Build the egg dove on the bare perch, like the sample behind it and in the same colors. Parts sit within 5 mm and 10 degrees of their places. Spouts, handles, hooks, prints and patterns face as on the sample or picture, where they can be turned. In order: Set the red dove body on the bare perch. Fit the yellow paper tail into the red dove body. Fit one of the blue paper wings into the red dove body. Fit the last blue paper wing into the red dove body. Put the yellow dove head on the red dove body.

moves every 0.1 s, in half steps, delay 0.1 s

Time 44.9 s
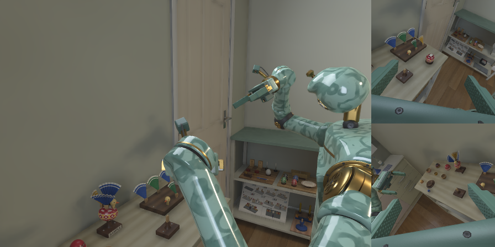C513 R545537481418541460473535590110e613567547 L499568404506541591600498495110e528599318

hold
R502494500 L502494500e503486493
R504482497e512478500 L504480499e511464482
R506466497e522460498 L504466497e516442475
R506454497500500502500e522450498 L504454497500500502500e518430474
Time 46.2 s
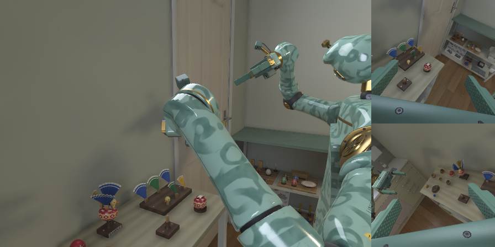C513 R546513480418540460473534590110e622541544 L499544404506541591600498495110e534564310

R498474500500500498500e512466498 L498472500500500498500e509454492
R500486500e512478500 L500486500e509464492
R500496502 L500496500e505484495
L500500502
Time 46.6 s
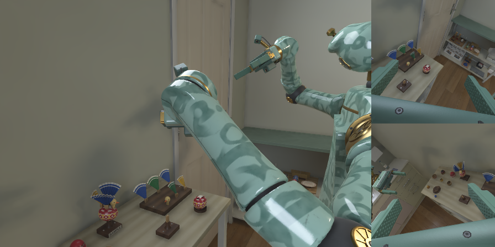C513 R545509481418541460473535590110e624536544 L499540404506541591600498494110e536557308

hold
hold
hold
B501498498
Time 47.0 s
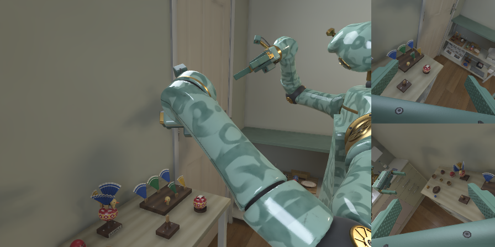C513 R545509481418541460473535590110e624536544 L499540404506541591600497495110e536557308

B504493493
B509486487
B513478481
B517472475
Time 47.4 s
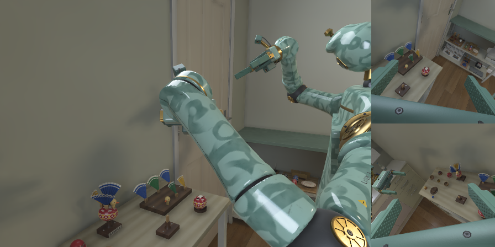C513 R547509490417541463477535591110e629536551 L498540415509541591600497491110e532557319

B520466469
B522461465
B524458463
B526456460
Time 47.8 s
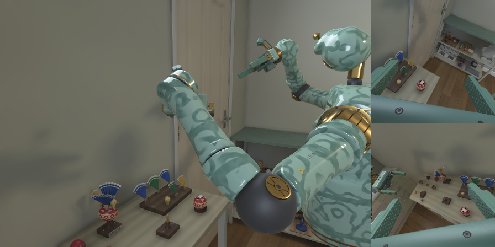C513 R556509518413541472486535593110e643536570 L499540448519541589598497481110e523557349

B526454459
B526454459
B526455459
B524457461
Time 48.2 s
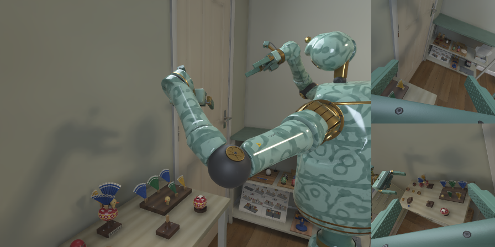C513 R573509553410541484500535594110e664536590 L507540493531541586594497467110e516557386

B522461465
B520466469
B517471474
B513477480
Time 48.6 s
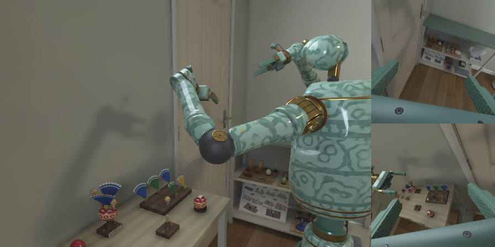C513 R586509575409541492508535593110e681536603 L515540520539541582591497458110e514557415

B510484486
B506492492
hold
hold
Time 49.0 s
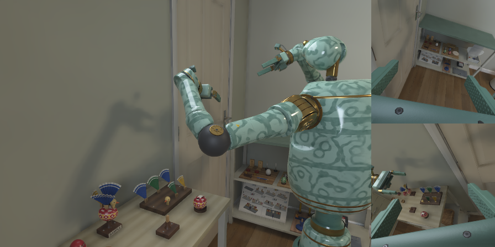C513 R589509579409541494510535593110e686536607 L517540526541541582590497457110e514557424

hold
hold
hold
hold
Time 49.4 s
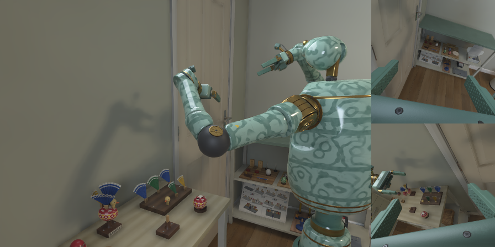C513 R589509579409541494510535593110e686536607 L517540526541541582590498457110e514557424

hold
hold
hold
hold
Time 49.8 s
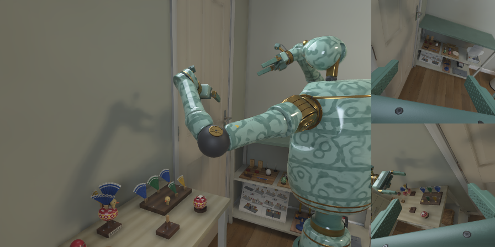C513 R589509579409541494510535593110e686536607 L517540526541541582590498457110e514557424

L502500502
L505500505502500500500e500498500
L508502513506502499500e500498500
L514504520507502497500e500496498
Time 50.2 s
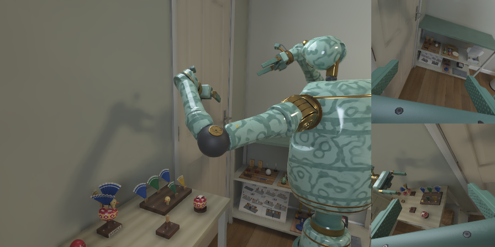C513 R589509579409541494510535593110e686536607 L518540528541539582590498456110e514557424

L519506525509502494500e498496502
L520506531511502494500e498492500
L523510534513500492500e500490498
L521512537514496487500e500490498
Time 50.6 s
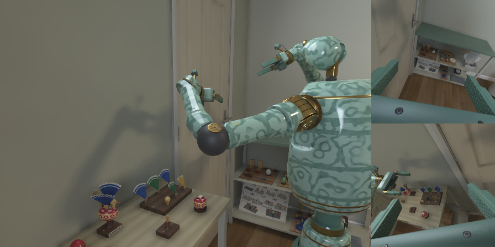C513 R589509579409541494510535593110e686536607 L522542534544530585589497455110e514555424

L519516539515492483500e500488498
L513522538515488481500e501490494
L505530536512482479500e501490496
L494538534510476478500e501492496
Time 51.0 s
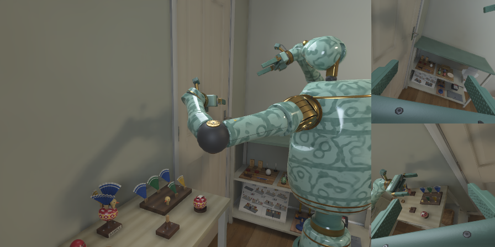C513 R589509579409541494510535593110e686536607 L525549544538514592592487464110e514553423

L483550528506468477500e502490491
L469564518500462476500e504488487
L458578506495456474500e504490489
L450594491488452478500
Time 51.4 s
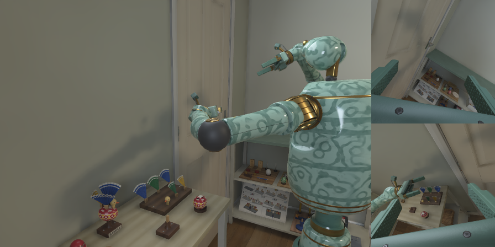C513 R589509579409541494510535593110e686536607 L517564547510510599595469493110e514551421

L444610474480448481500
L443620454475446484500
L447630433469446487500
L456632415464448490500e507494484
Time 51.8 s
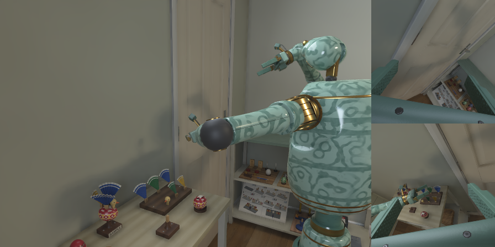C513 R589509579409541494510535593110e686536607 L506588538478527594587462532110e516550418

L465628401458450494500e507494484
L474620391455454496500e506498487
L487610384455462496500e508500486
L497592385455468498500e508498486
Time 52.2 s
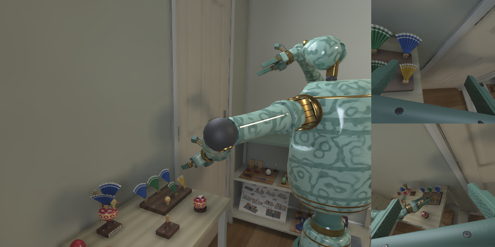C513 R589509579409541494510535593110e686536607 L501617511449558564566478572110e518549414

L506578389457472498500e504500489
L512562398461478499500e504500491
L512548412465484500500
L512534431471488499500
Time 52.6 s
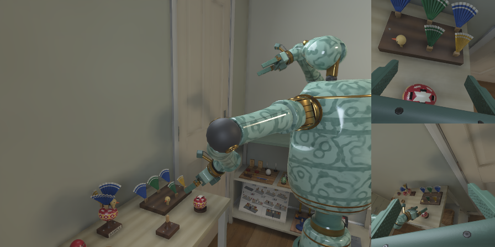C513 R589509579409541494510535593110e686536607 L503629492442571540555498584110e520549412

L511524447479490498500
L508514468487494498500
L503506485494498499500
hold
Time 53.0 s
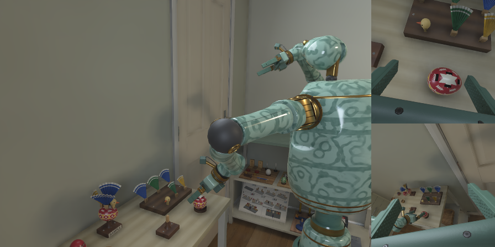C513 R589509579409541494510535593110e686536607 L504632484441576529551507586110e520549411

L500498500
hold
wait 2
L503498504
L508496509498500502500
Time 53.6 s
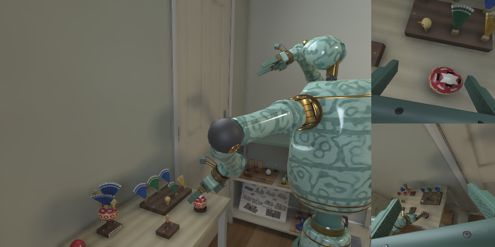C513 R589509579409541494510535593110e686536607 L505632484441576529551507586110e520549411

L517492517
L523492524498498502486
L517514523
L506538521498500502480
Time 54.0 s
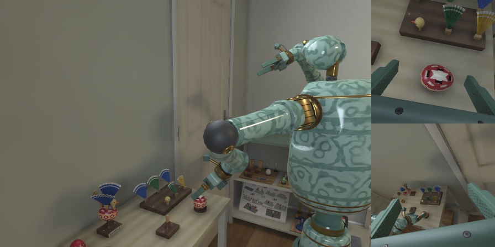C513 R589509579409541494510535593110e686536607 L508634489440575527550509586089e516553418

L497546515
L493544507500500500500
L493538503
L492534501
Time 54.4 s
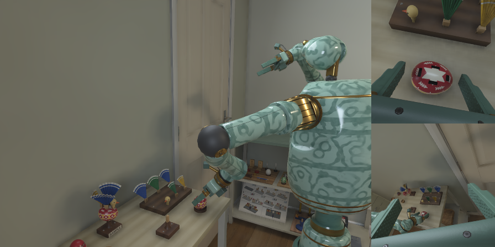C513 R589509579409541494510535593110e686536607 L507643491439575527550509586089e514558425

L494524501
L498516502
hold
L500500500
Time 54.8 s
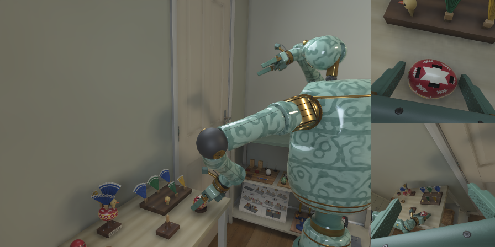C513 R589509579409541494510535593110e686536607 L506646491439575527550509586089e513559427

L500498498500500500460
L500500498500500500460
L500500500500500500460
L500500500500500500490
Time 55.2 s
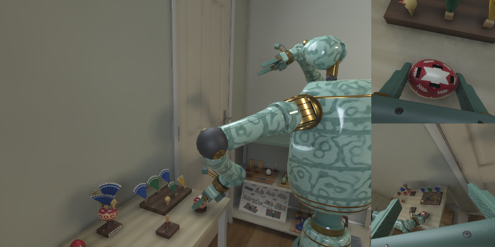C513 R589509579409541494510535593110e686536607 L506646491439575527550509586070e513559427

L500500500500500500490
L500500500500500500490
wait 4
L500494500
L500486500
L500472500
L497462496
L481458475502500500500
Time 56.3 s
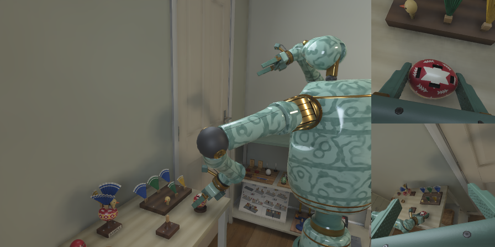C513 R589509579409541494510535593110e686536607 L506641491439575527550509586070e514557424

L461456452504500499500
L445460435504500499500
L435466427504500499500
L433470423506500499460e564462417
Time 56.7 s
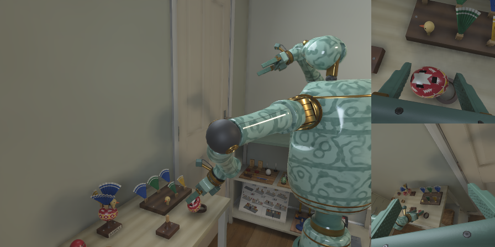C513 R589509579409541494510535593110e686536607 L494632478440575529550506586060e524546406

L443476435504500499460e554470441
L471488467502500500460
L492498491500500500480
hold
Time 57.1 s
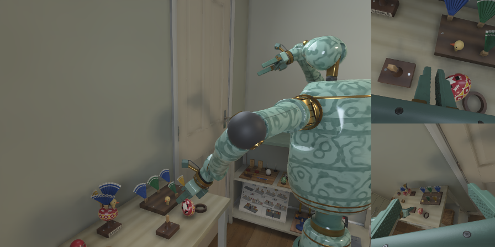C513 R589509579409541494510535593110e686536607 L487629469441574531550505586000e531542398

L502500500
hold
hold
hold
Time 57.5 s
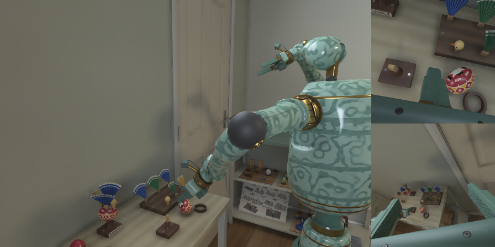C513 R589509579409541494510535593110e686536607 L487629469440574530550505586000e531542398

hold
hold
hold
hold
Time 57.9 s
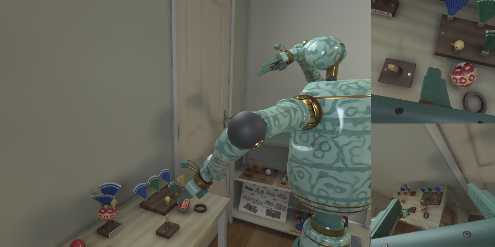C513 R589509579409541494510535593110e686536607 L487629469440574530550505586000e531542398

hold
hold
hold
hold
